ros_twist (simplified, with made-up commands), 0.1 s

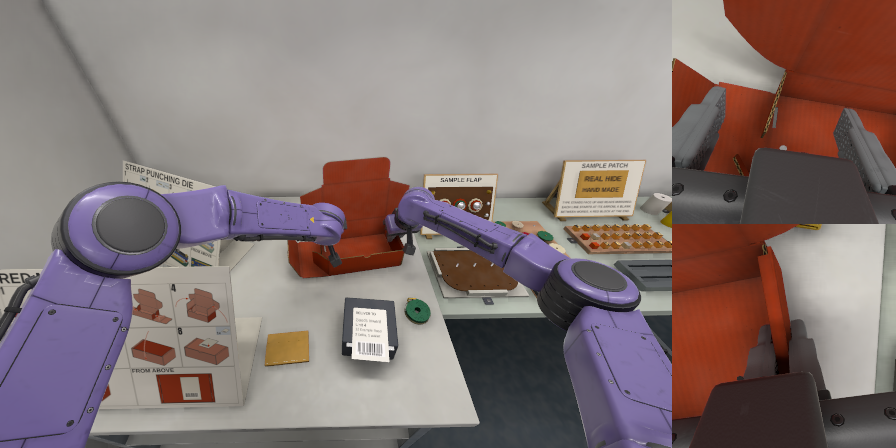R 704 -206 50, 41 6 -91, 14 -99 0, 13. L 678 17 119, 71 4 -70, 12 -99 6, 94. Base. Head -2 42. Camera 133 -4 628, 74 -3 -67, -4 -100 0

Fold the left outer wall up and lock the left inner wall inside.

right_twist: {linear: {x: 0.029, y: 0.055, z: 0.000}, angular: {x: 0.02, y: 0.01, z: 0.10}}
right_gripper: {position: 0.007}
left_twist: {linear: {x: -0.019, y: 0.052, z: 0.049}, angular: {x: -0.44, y: 0.64, z: -0.05}}
left_gripper: {position: 0.094}
cmd_vel: {linear: {x: 0.000, y: 0.000}, angular: {z: 0.00}}
head: {pan: 0.00, tilt: 0.00}
